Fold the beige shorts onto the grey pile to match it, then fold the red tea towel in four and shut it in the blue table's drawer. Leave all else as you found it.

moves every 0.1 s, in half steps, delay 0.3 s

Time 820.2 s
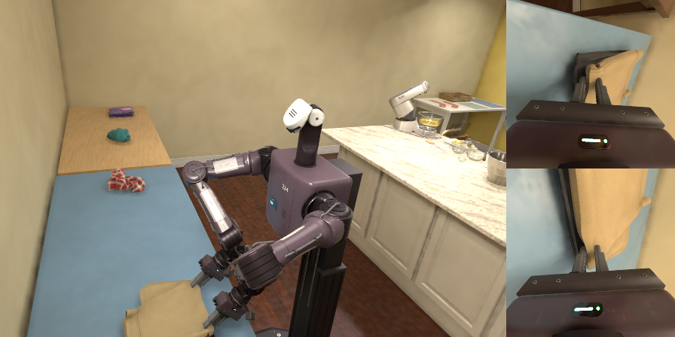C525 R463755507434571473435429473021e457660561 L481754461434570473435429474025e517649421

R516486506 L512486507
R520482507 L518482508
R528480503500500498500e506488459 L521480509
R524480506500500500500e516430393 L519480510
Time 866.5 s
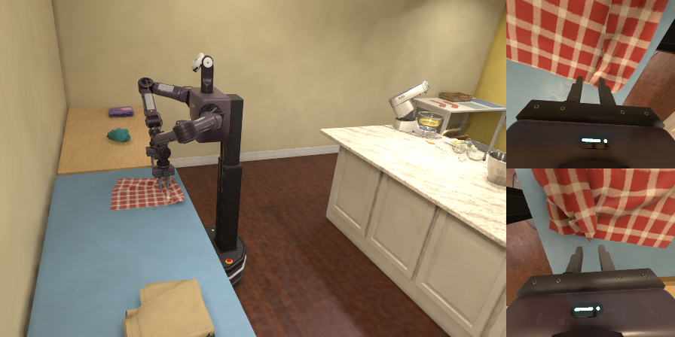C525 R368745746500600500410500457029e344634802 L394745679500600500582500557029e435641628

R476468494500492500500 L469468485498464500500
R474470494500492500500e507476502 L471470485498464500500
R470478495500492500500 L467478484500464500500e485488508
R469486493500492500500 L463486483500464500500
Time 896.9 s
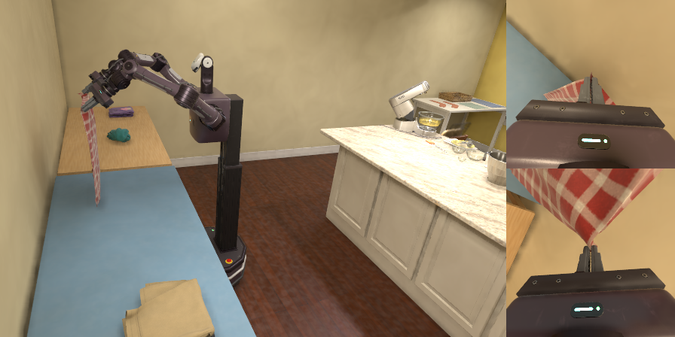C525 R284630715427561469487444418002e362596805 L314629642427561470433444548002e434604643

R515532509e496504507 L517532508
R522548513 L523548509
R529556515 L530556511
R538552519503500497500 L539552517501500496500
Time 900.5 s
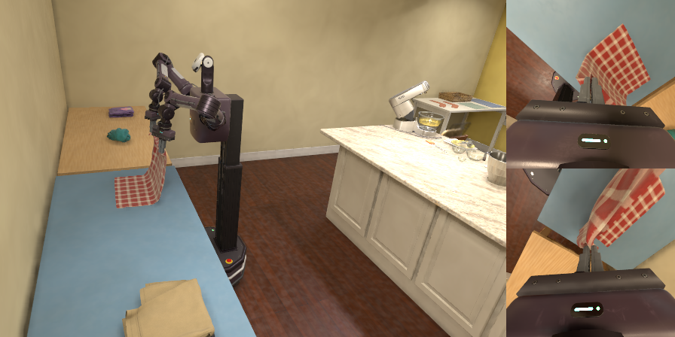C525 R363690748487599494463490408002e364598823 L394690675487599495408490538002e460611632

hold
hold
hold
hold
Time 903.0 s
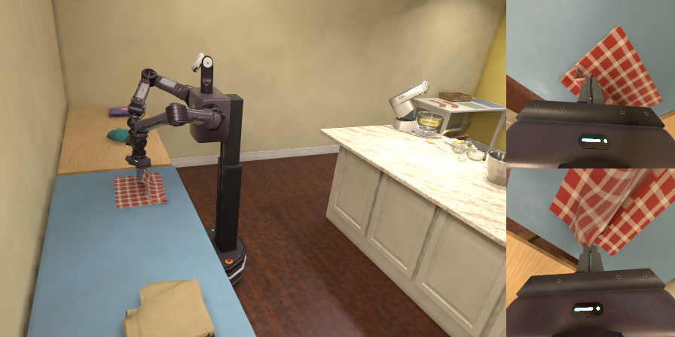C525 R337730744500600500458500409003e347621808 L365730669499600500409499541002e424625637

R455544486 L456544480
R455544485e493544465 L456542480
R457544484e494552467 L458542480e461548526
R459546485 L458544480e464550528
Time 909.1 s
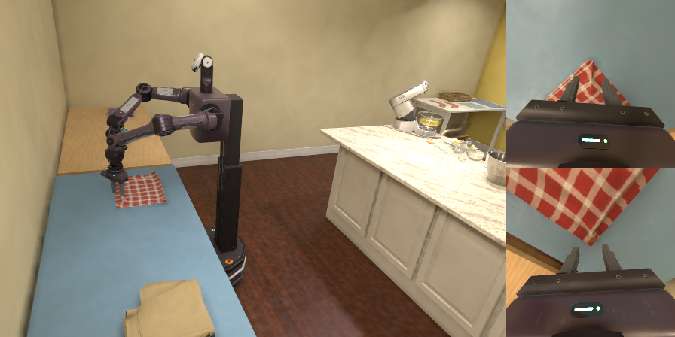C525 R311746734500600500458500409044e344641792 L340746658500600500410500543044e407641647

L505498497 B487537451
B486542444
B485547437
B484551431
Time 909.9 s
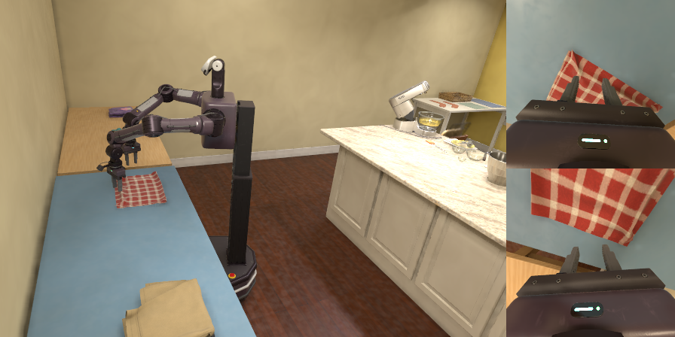C525 R331746751500600500432500427044e377641797 L335746670500600500427500568044e396641639

B483555425
B483553429
B484549434
B486545439
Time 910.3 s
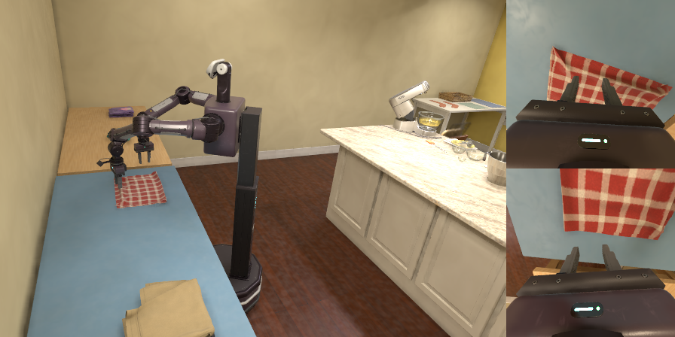C525 R349746759500600500416500445044e404641793 L334746679500600500445500584044e386641636

B488539447
B489533456
B491526465
B493519474
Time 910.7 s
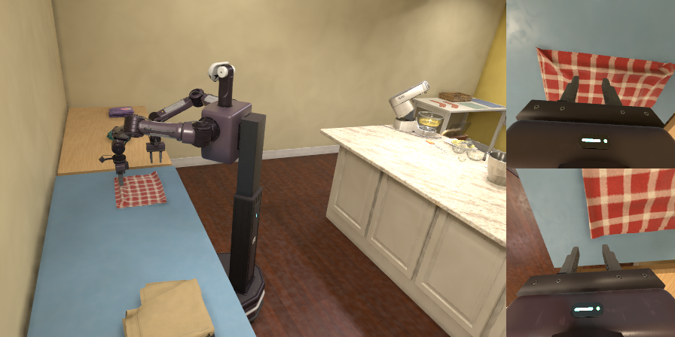C525 R366746762500600500407500463044e427641784 L334746687500600500463500593044e376641635

B496511484
hold
hold
hold
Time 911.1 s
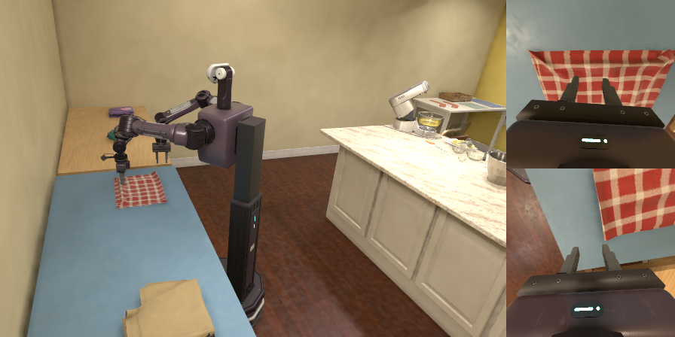C525 R374746763500600500404500472044e438641777 L335746691500600500473500596044e371641635

hold
hold
hold
hold
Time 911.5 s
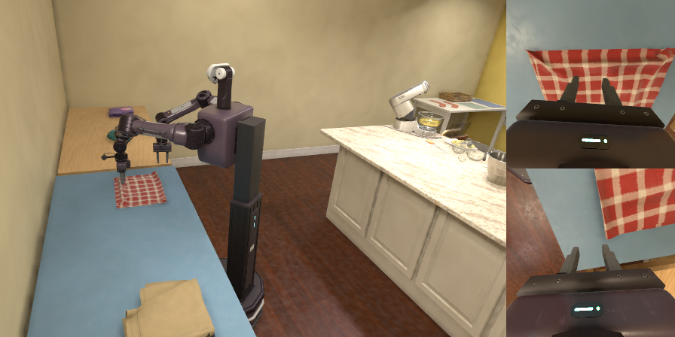C525 R374746764500600500404500473044e439641777 L335746692500600500473500596044e370641635

hold
R506500500500500502494
R524502496498498507500
R545502491495496512500
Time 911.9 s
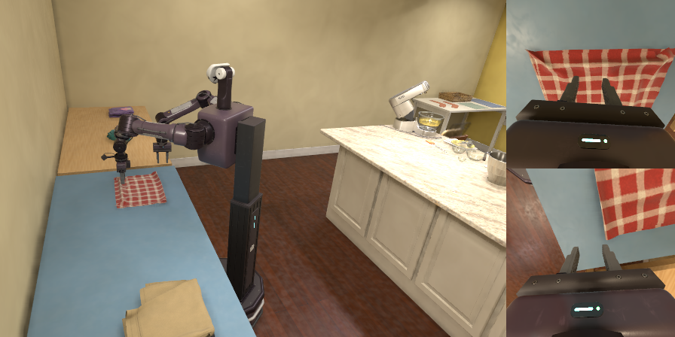C525 R374746763500600500404500473044e440641777 L335746692500600500473500596044e370641634

R565504490494496518500
R577508487491494523500
R583508485490494525500
R582508483490494525500
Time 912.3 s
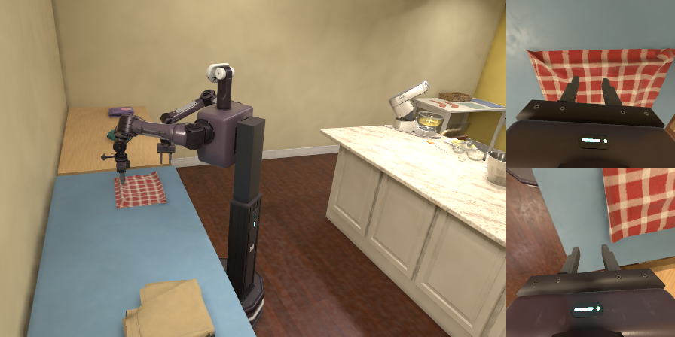C525 R380747762493600498405493471038e445640783 L335746692500600500473500596044e370641634

R582508481492494525500e612526544
R582510481492492525500e620532534
R580512480490492525500e625534522
R575518479490494525500e626540510
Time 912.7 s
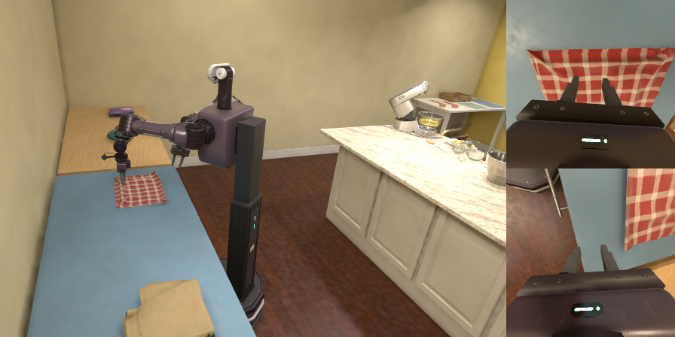C525 R398748759474596490409472468038e469642797 L335746692500600500473500596044e370641635

R560532475488496528500
R544546468487498530500e570538491
R531558466487500532500e539544490
R525564467487500532500e510552489
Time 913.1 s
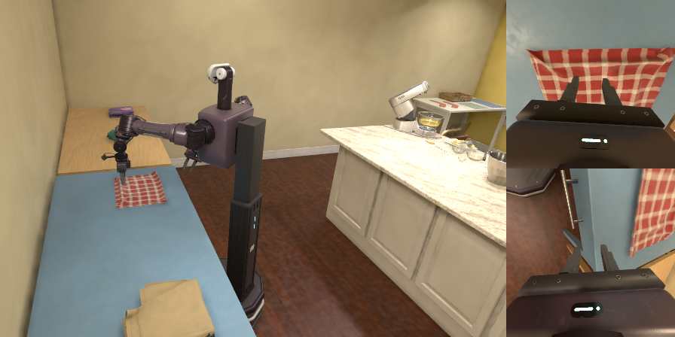C525 R415752754456588482418453467038e497650802 L335746692500600500473500596044e370642635

R520564466487498530500e491558490
R520566464487498532500e482568486
R519566462487500532500
R520560464487500530500
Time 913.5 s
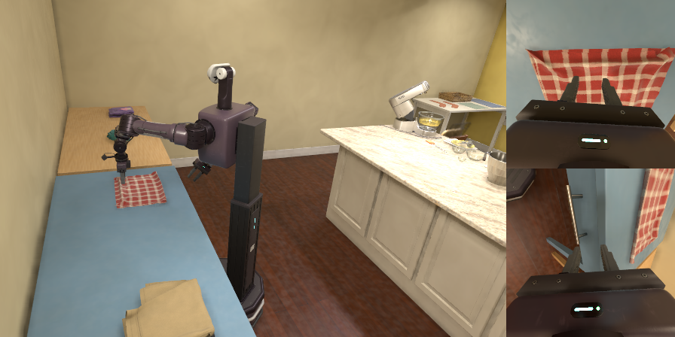C525 R422765748437574474432432472038e508659800 L335746692500600500473500596044e370642635

R517546469490500525500
R511528479494500516500
R505512488498500507500
R501504496499500502500 L501498498
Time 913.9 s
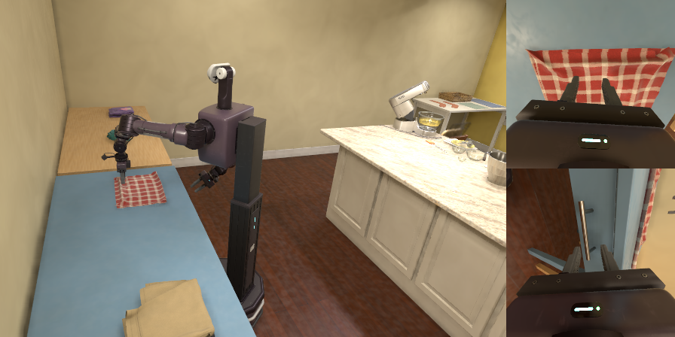C525 R426779741423555467449416479038e503675796 L335746692500600500473500596044e370641635

hold
hold
hold
hold
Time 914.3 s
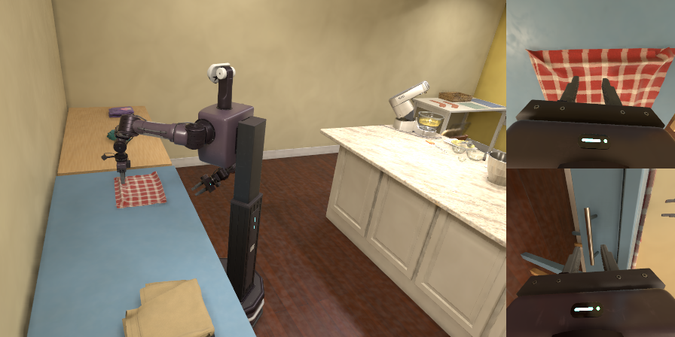C525 R427782739420550466454413481038e502682793 L335746692500600500473500596044e370641635

R500498498
hold
R500500498
R500500498
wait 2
R492504494500500500490
R481510490
R474514488
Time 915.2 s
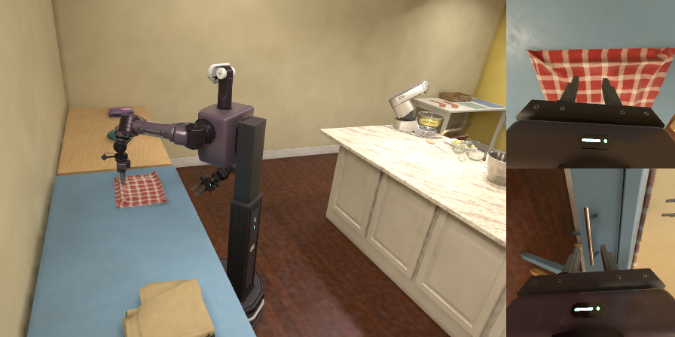C525 R427782739420550466454413481038e502682793 L335746692500600500473500596044e370641635

R468518487
R467518484
R469518483
R476514487
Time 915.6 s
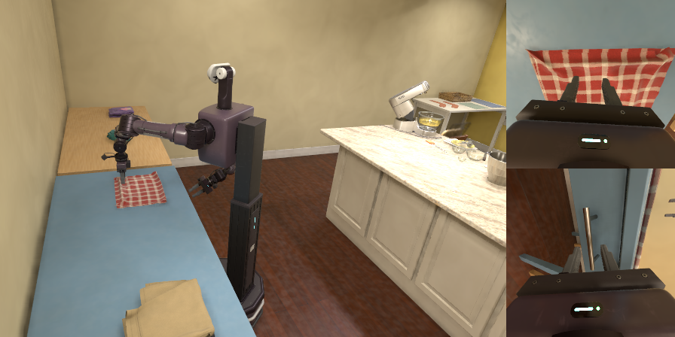C525 R422785737420550466454413481036e499684791 L335746692500600500473500596044e370641635

R485510491
hold
hold
R500498500
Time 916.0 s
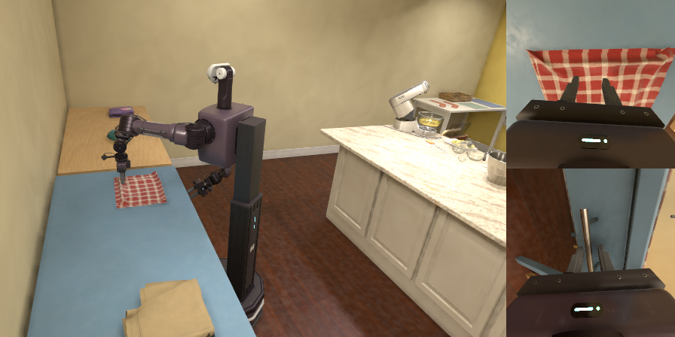C525 R416789734420550466454413481028e494689788 L335746692500600500473500596044e370641635

hold
R500498500500500500472
R501498498
hold
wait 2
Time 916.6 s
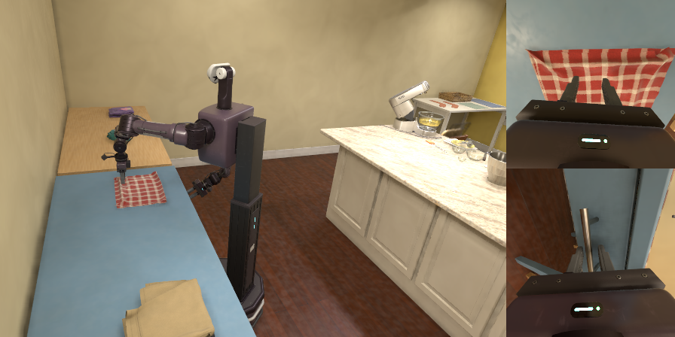C525 R415789734420550466454413481028e494690788 L335746692500600500473500596044e370641635

R498494499500500502500
hold
hold
R500494498
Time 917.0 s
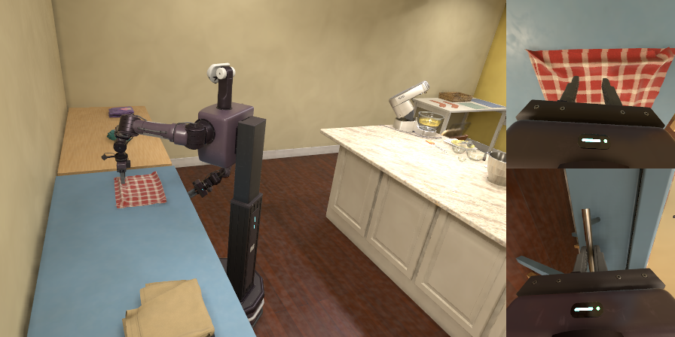C525 R416790734420550466453414481011e494690788 L335746692500600500473500596044e370641635

R502494500
R506494500
R511494503
R516494504
R520494505
R523496509
R527496510
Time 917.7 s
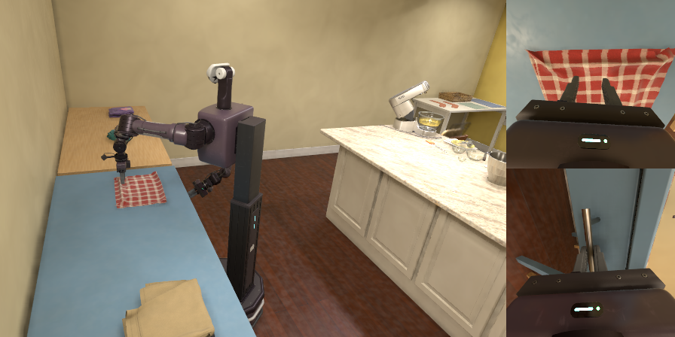C525 R416790734420550466454414481011e494690788 L335746692500600500473500596044e370641635

R532496513
R536496514
R539496515
R541496515
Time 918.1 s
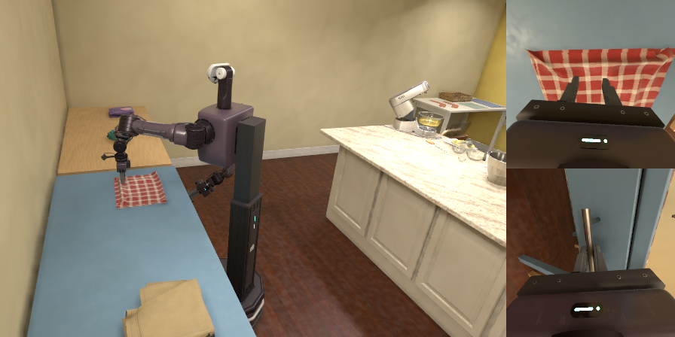C525 R420790736420550466454413481011e496689789 L335746692500600500473500596044e370641635

R541496516
R543496516
R544496518
R546496517
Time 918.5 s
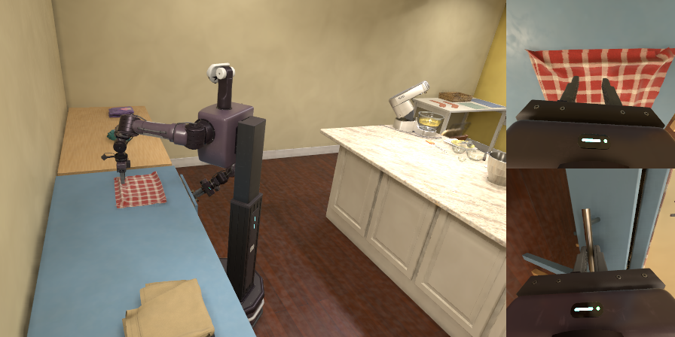C525 R428790739420550466454413481011e501687790 L335746692500600500473500596044e370641635

R546496517
R543496516
R543496516
R543496516
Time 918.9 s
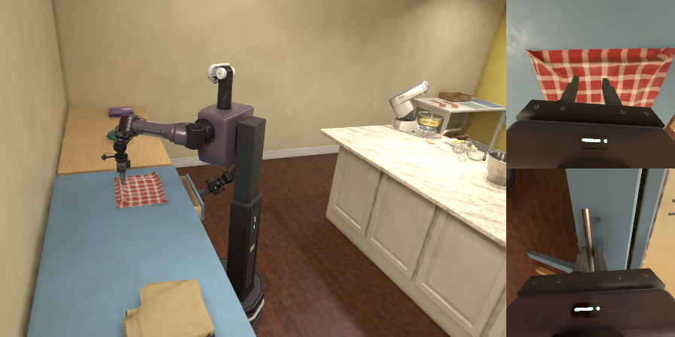C525 R437790743420550466454413481011e505685790 L335746692500600500473500596044e370641635

R543496516
R541496516
R539496515
R534496512
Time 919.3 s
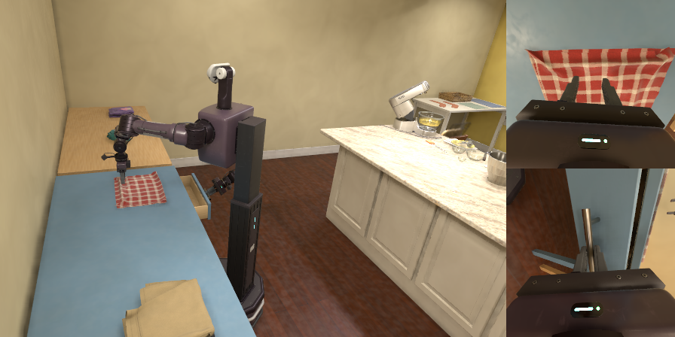C525 R446790747420550466454413481011e509683791 L335746692500600500473500596044e370641635

R530496511
R527496510
R522496507
R518496506
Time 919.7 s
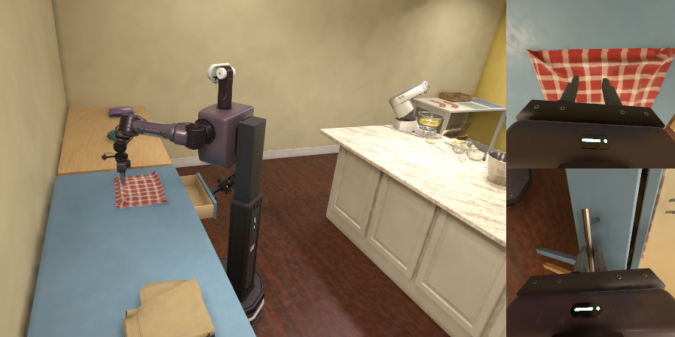C525 R454790750420550466454413481011e513682791 L335746692500600500473500596044e370641635

R511496503
hold
hold
R504496499
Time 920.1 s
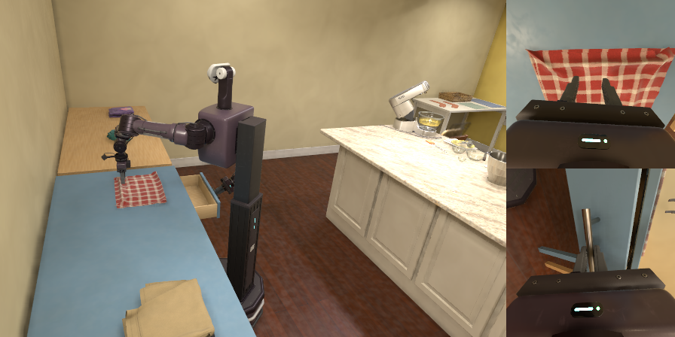C525 R459790752420550466454413481011e514681791 L335746692500600500473500596044e370641635

R506496500
R511496503
R516496504
R516496504
R513496503
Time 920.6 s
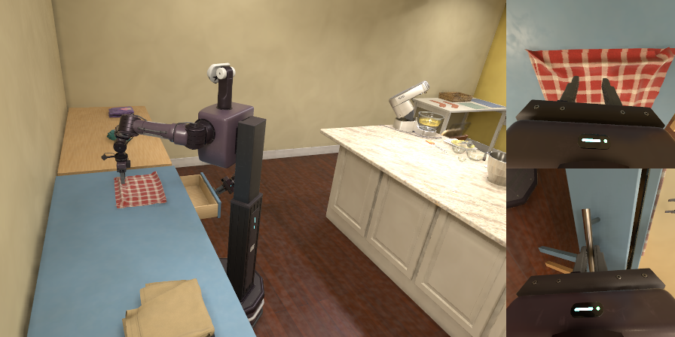C525 R459790752420550466454413481011e515681790 L335746692500600500473500596044e370641635

R513496503
R513496503
R513496503
R513496503
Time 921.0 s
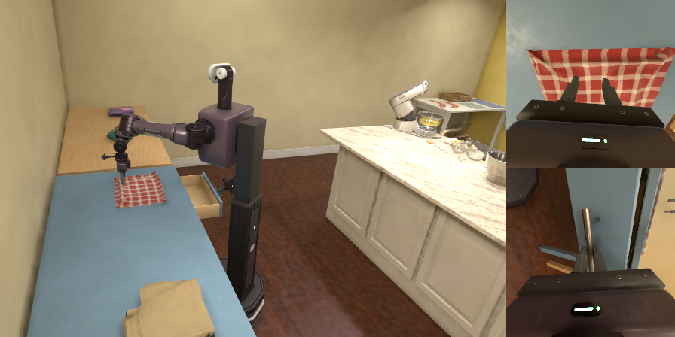C525 R462790753420550466454413481011e515681790 L335746692500600500473500596044e370641635

R516496504
R516496504
R513496503
R513496503
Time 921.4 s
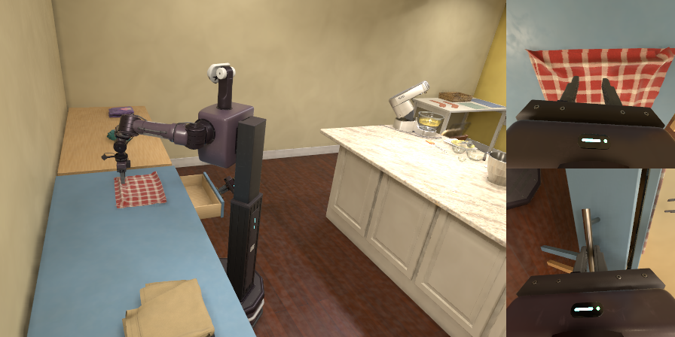C525 R464790754420550466454413481011e516681790 L335746692500600500473500596044e370641635

R513496503
R513496503
R513496503
R516496504
